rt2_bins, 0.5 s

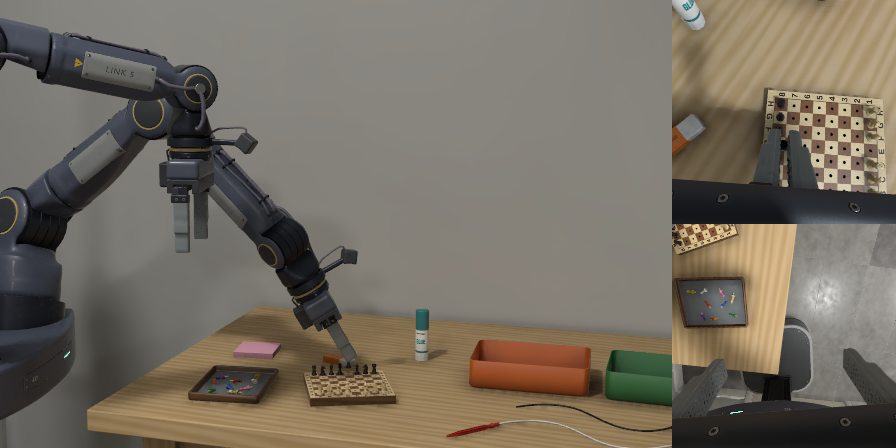R 436 -92 1088, 0 0 -100, 0 -100 0, 110. L 656 121 856, 49 10 -86, 20 -98 -1, 6. Camera 787 -1585 1347, -9 98 -15, 100 9 0

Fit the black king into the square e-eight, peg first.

0 128 128 128 128 128 128 0 127 131 124 128 128 128 241
